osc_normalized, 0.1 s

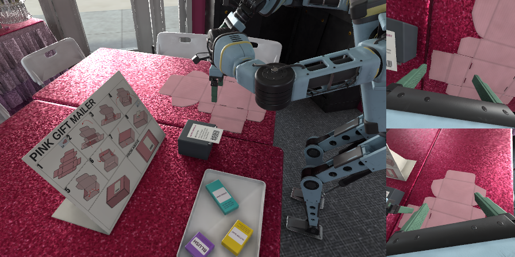R 634 -2 240, 56 33 -76, 53 -85 3, 110. L 555 217 133, -2 -1 -100, 14 -99 1, 110. Base. Camera 299 1027 669, 31 -69 -66, -91 -40 -1

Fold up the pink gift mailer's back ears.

[-0.001, -0.155, -0.102, -0.061, 0.142, -0.115, -1.00, 0.000, 0.000, 0.000, 0.000, 0.000, 0.000, -1.00, 0.000, 0.000, 0.000]
